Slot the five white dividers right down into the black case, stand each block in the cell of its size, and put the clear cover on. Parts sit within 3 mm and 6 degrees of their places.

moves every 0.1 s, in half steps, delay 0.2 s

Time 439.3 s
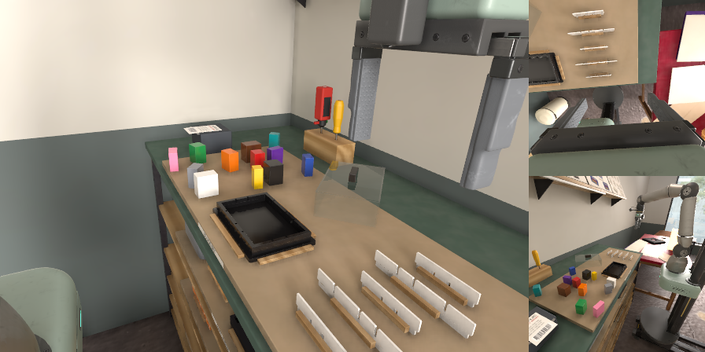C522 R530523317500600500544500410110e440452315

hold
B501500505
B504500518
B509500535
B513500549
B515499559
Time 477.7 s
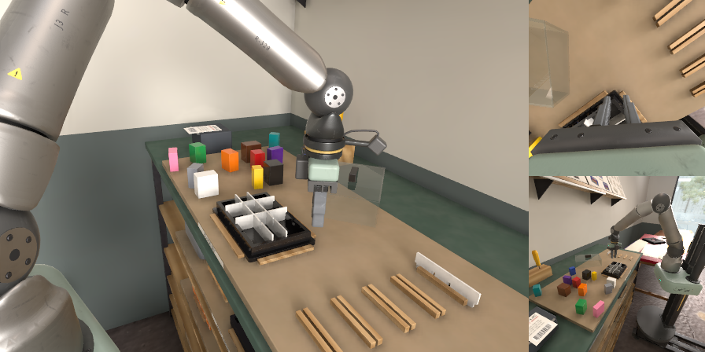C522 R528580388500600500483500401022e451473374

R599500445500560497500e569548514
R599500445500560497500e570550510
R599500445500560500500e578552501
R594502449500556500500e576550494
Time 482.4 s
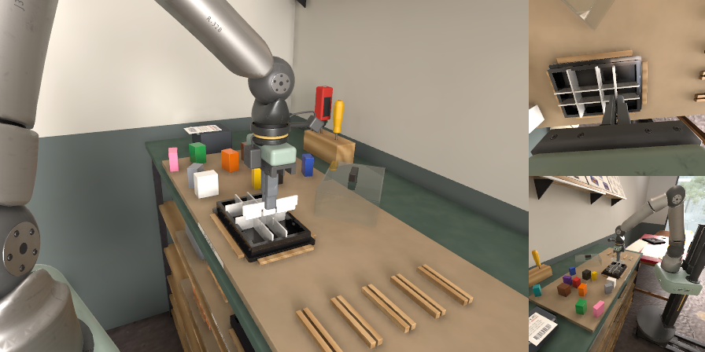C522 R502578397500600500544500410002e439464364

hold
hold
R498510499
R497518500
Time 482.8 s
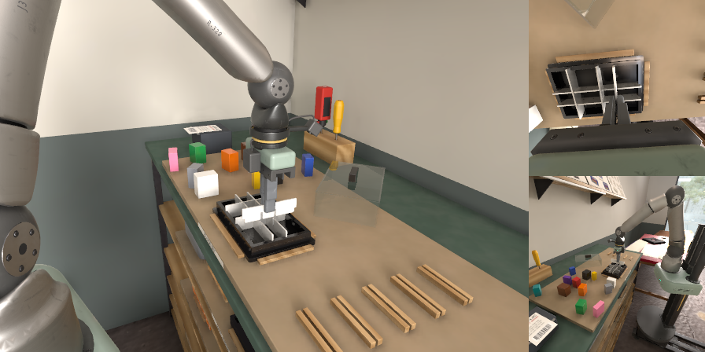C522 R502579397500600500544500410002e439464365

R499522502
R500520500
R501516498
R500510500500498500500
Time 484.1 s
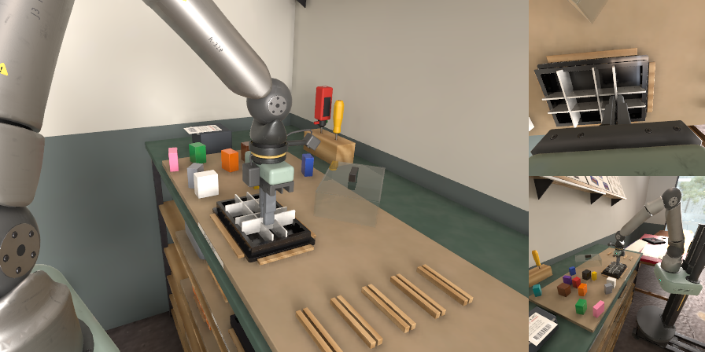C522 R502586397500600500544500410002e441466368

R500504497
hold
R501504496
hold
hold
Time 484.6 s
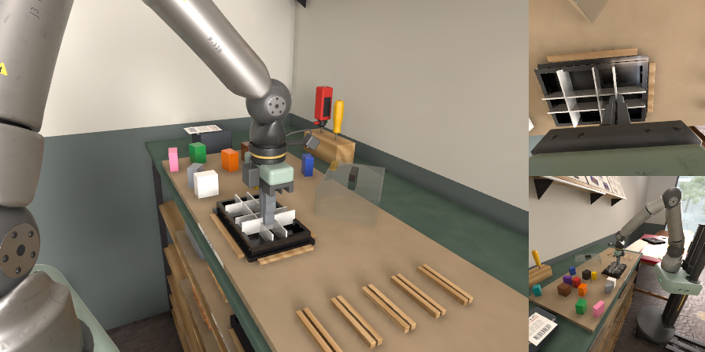C522 R502586397500600501545501411002e441466368

R498504499
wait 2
R499504502
hold
R497504503
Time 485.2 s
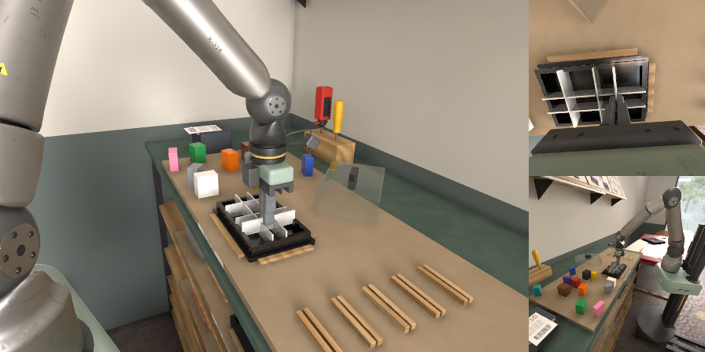C522 R502586397501600501544500410002e441466368

R497504503499500502500
R499504502
R500504500
hold
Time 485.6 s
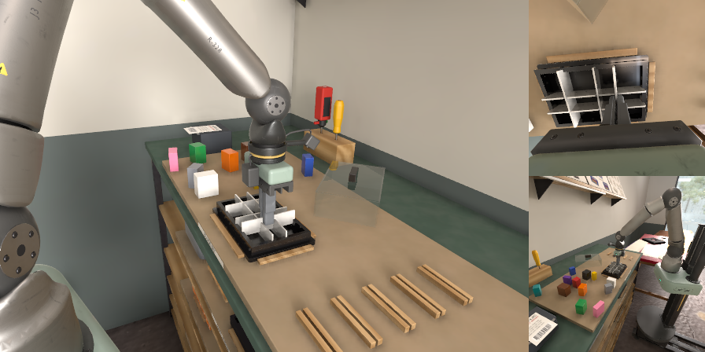C522 R502586397501600500544499410002e441466368

hold
R498504499
hold
R497504497
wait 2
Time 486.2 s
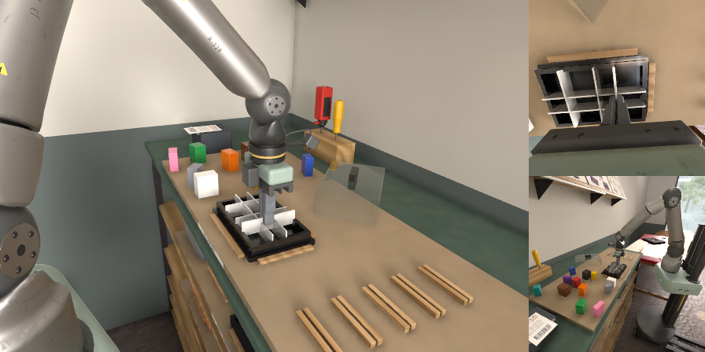C522 R502586397501600500544500410002e441466368

R500502500
hold
hold
R500504497
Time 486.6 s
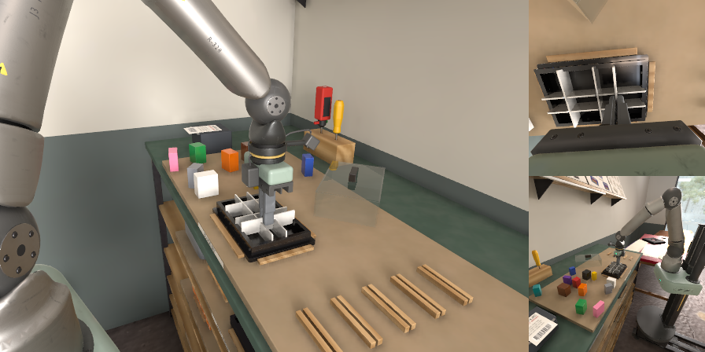C522 R502586397501600500544500410002e441466368

R500504497499502502500
hold
R501502498
hold
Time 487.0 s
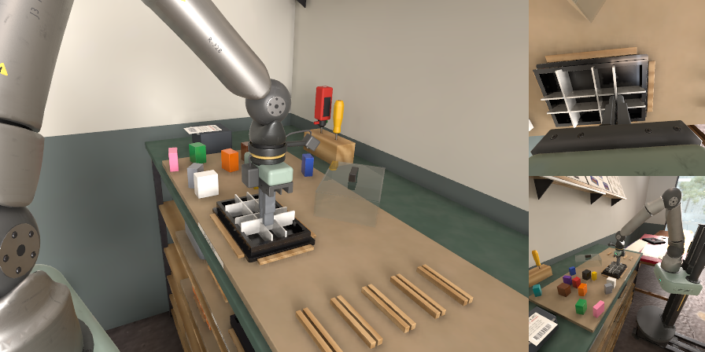C522 R502586397500600500543500410002e441466368

R500500500
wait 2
R500504500
R500510500
R500510500
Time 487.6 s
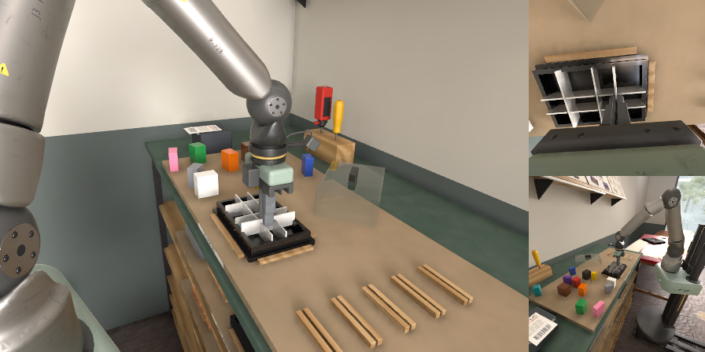C522 R502586397500600500543500410002e441467368

R500506500
hold
hold
R500502500500500500513
hold
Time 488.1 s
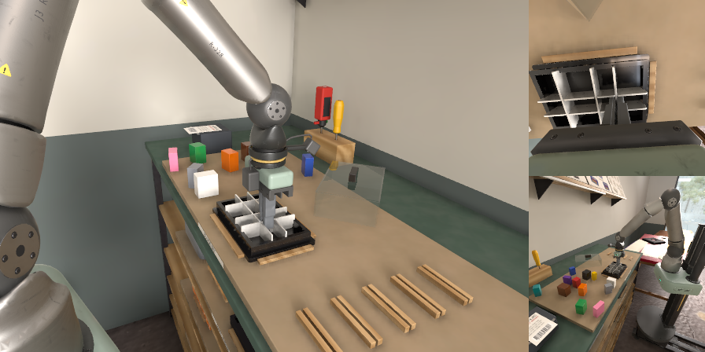C522 R502588397500600500543500410002e442467369

hold
hold
R500494500
R500482500
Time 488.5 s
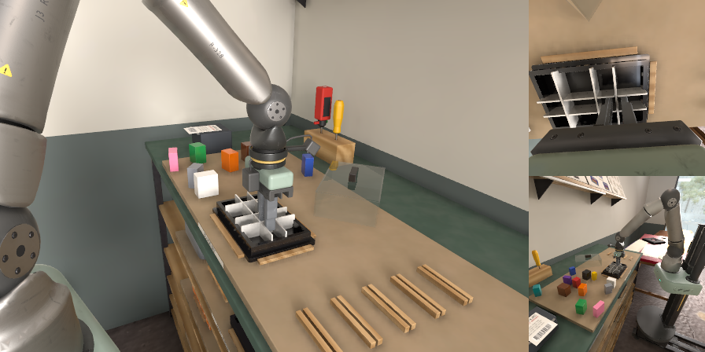C522 R502588397500600500543500410015e442467369

R500464506
R501444511e480484477
R503446534503498497500e479490487
R504468564504496495500e485506511
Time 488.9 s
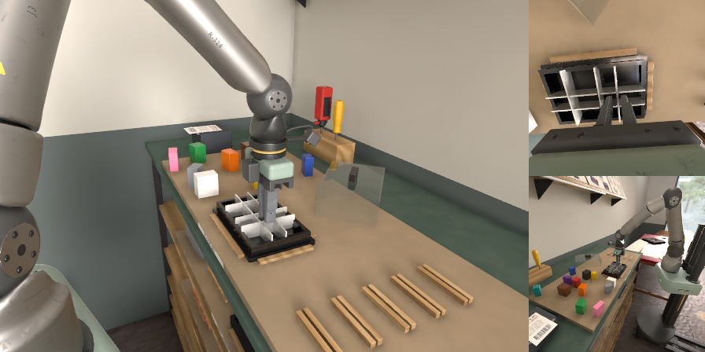C522 R502580398500600500543500410015e439465366

R506486592504494493523e490522536
R507496611506494490500e492532549
R508500620509494489500e494538553
R509502621508494491500
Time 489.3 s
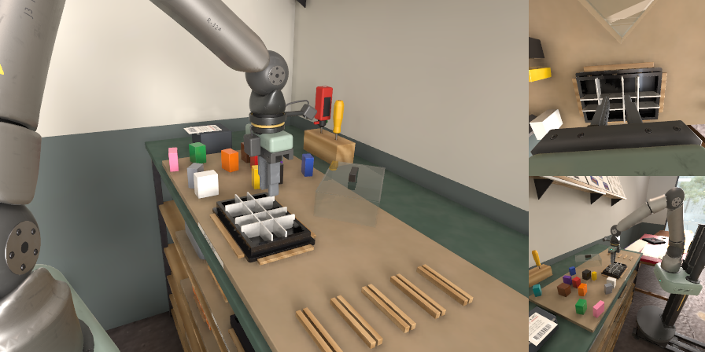C522 R503575414505600503546500411038e437467369

R508502623506494490500
R508500623508494488500
R508500623509492489500
R509500621509492489500
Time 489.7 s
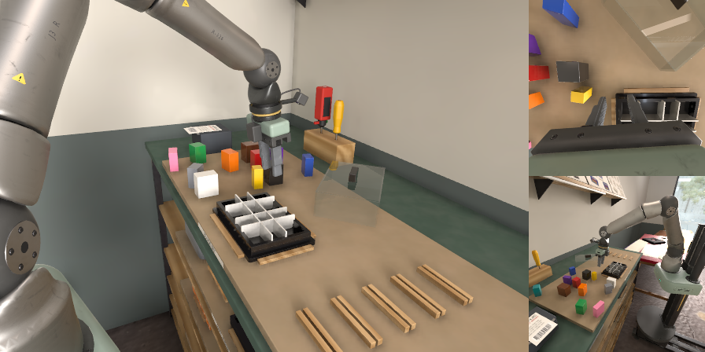C522 R505575444513599509551501414038e436479384

R511500623508494488500
R508500623508494488500
R509502621508494488500e520584551
R511500617508494488500e529592549
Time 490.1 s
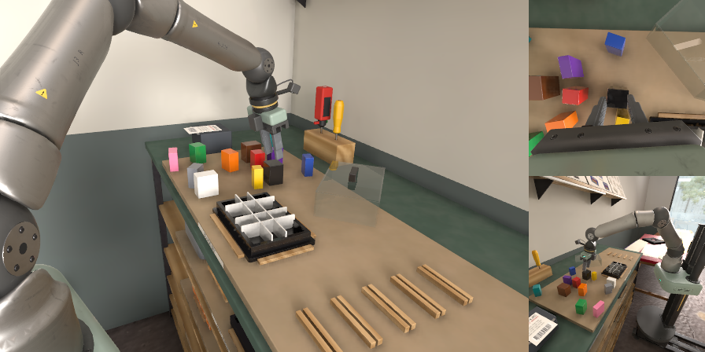C522 R507575471521597514556500417038e439494396

R508500602506494490500
R509500573506496492500
R506502545
R504502520
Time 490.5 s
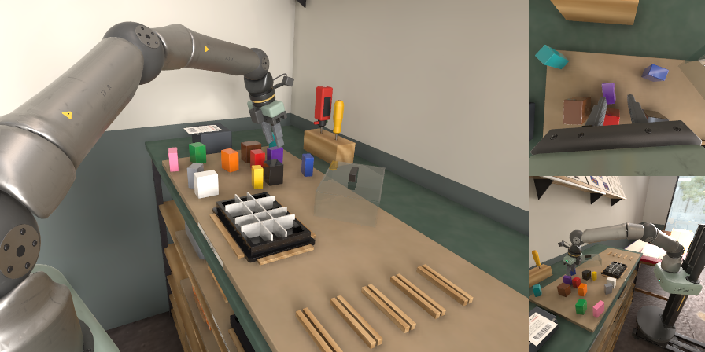C522 R509575493527594519559499419038e447513404

R502502507
hold
hold
hold
